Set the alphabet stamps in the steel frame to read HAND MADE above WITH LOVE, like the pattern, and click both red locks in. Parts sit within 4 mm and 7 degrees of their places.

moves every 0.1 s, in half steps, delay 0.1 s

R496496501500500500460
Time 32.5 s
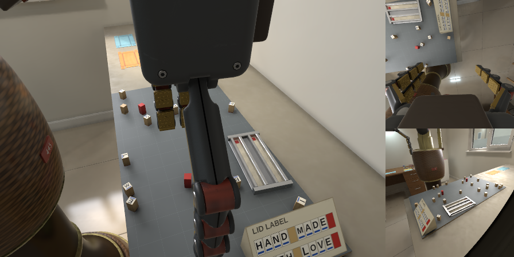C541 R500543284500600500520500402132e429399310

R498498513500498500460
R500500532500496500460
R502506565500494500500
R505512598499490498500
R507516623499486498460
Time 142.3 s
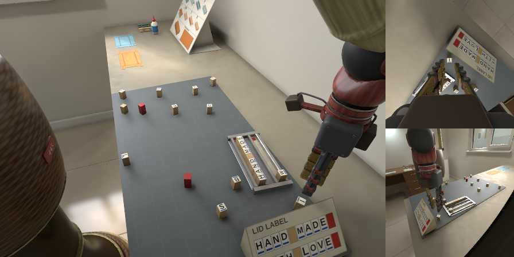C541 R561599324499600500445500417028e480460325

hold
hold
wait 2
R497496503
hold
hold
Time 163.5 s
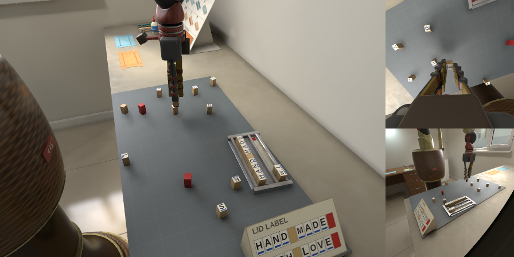C541 R488595402498600497491497400017e445433376

R609498413496566499500
R610496415496566499500
R610496415496566499500
R610498415497564499500
R610498415497562499500
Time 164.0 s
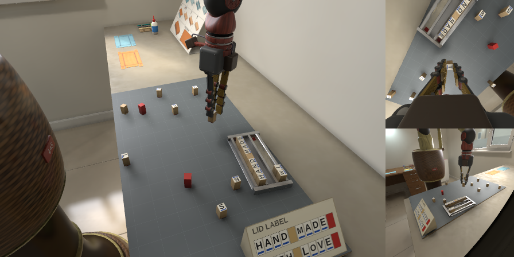C541 R516595382495600496439494421017e460439362

R610500415497560499500
R608500416497558499500
R605508419497554499500
R598514423497548499500
R578526439498538501500
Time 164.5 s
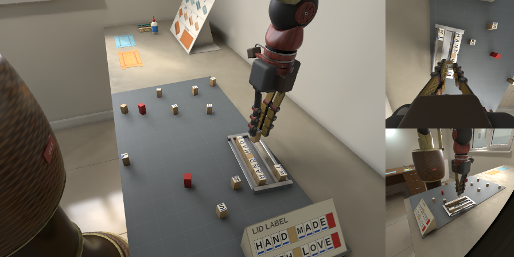C541 R543596361493600497409492460017e473450349

R554532456499528498500
R527532476499516498500
R509522488499510498500
R499510496499504498500
R497500499
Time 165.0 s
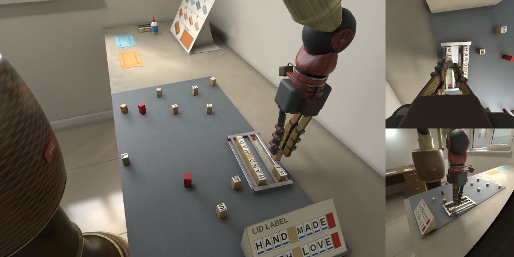C541 R554603353492600498403492478017e481463343

hold
hold
hold
hold
R497508499
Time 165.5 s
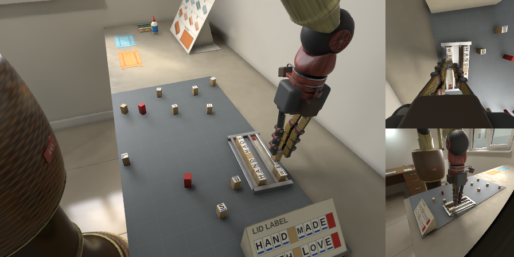C541 R554604353492600498403492478017e481463343

R497520499
R499528496
R501526496
R499522496
R497518499
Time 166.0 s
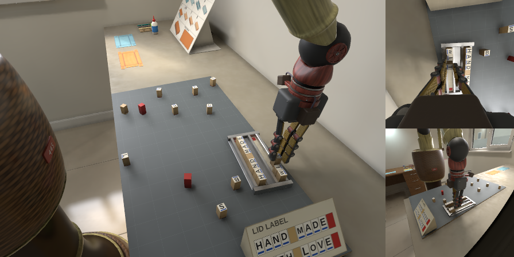C541 R554610353492600498403492478017e482468343

R499510498
R497510497
R496508495501500496500
R496504495502500493500
R497500497502500493500
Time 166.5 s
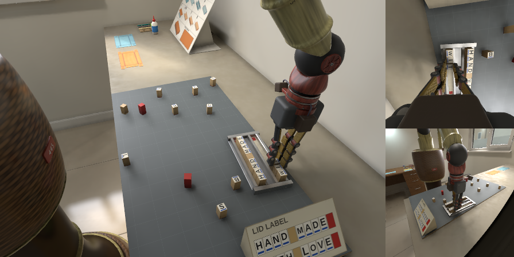C541 R554613352494600498403494478017e483470343

R497500497502500495500
R497498499
hold
hold
hold
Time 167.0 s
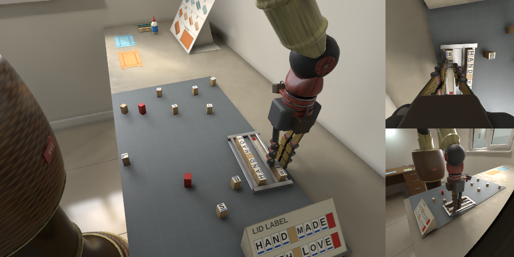C541 R553614352497600499403497478017e482469342

R497496499499500498510
hold
R497496499500500500500
hold
hold
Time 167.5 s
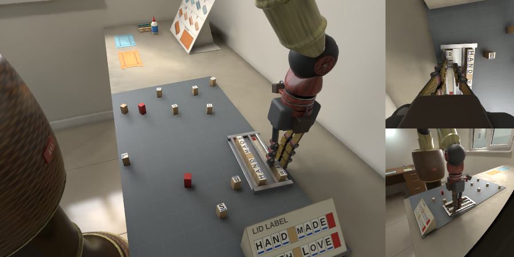C541 R553614352497600499403497478020e482469342

hold
hold
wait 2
R497482499
R497464503500498500500
R492440524500488500500
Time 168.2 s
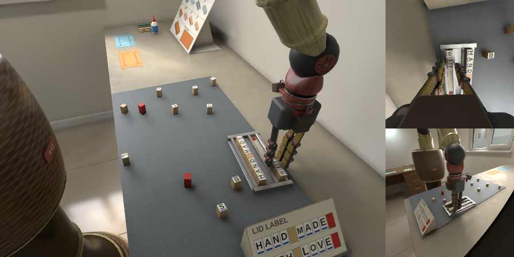C541 R553612352497600499403497478028e481468342

R481432549500474500500
R473444586500460500500
R465468612500450500500
R460488626500442500500
R460494628502436499500
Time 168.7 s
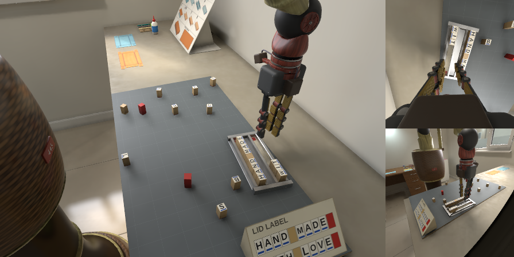C541 R548601371498600498414497450028e476457351

R460496628502434499500
R460496626502432499500
R461494626502430499500
R460496626503430501500
R460496628503430501500
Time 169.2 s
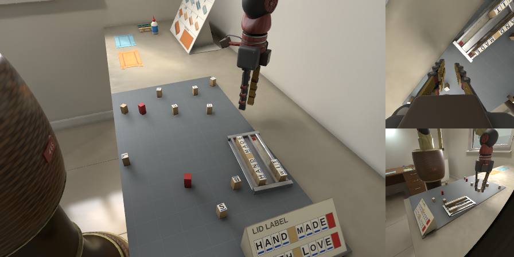C541 R538600404500600498457498410028e470457370

R460498626503428501500
R461496626504428499500
R461494626504432499500
R460496626503434501500
R461496626503436501500
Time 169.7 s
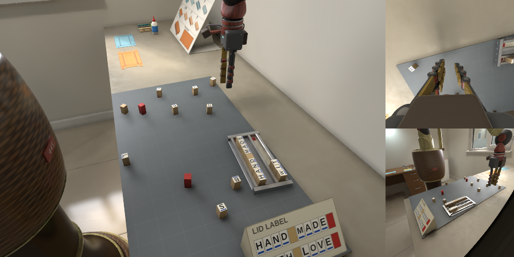C541 R529600437500600499516499401028e463462387

R460504622503440501500
R464508614502448499500
R469518593502458499500
R477524567502470499500
R487526534503480501500
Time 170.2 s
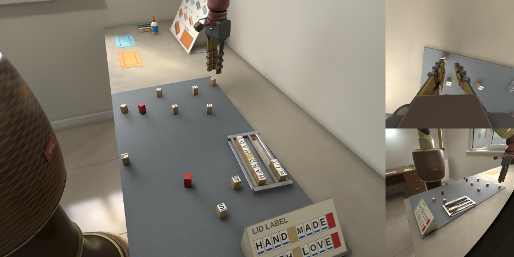C541 R521604466500600499559499419028e457475403

R496518512504490501500
R497508499504496499500
hold
hold
R497496499500500500500
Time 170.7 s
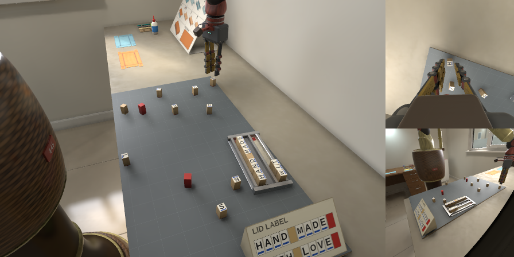C541 R520608469500600500564500423028e456481405

hold
hold
R499502496
R500510494
R498518494
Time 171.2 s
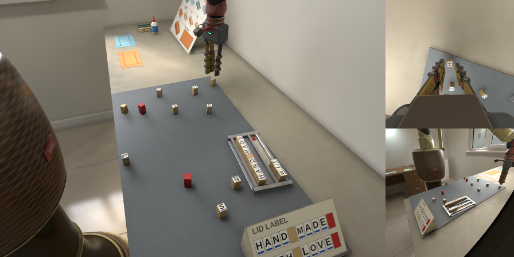C541 R520608469500600500564500424028e456481405

R499520496
R497518499
R497516497500500500486
R499510498
R499506496
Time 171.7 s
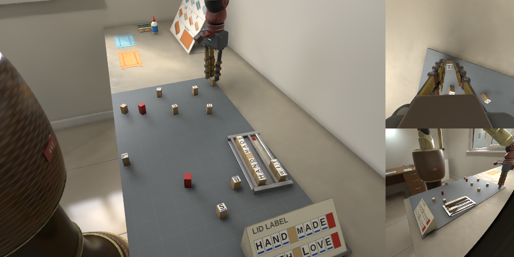C541 R520614469500600500564500423027e456487406

hold
R497496497
hold
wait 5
R498494494
hold
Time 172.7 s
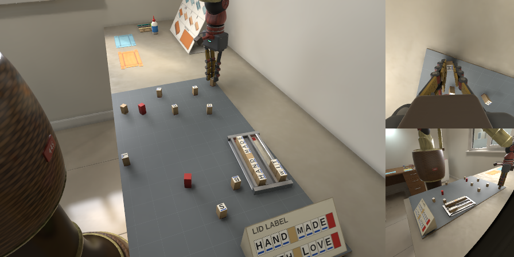C541 R520615469500600500564500423017e457488406

hold
hold
R497480497
R497460497
R498428494502498499500
